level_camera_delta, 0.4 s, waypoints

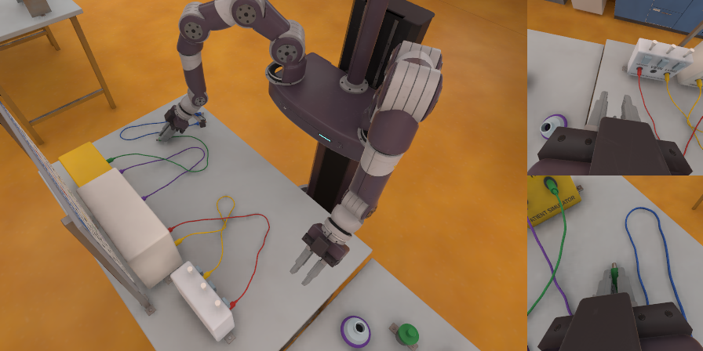R -365 947 881, -66 72 -24, -34 0 94, 13. L 108 781 282, -54 68 -50, -68 0 73, 28. Base. Camera 966, 2 80 59, 100 -2 0

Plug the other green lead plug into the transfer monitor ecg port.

R500450470500500500488 L500500500500500500500 B500500500
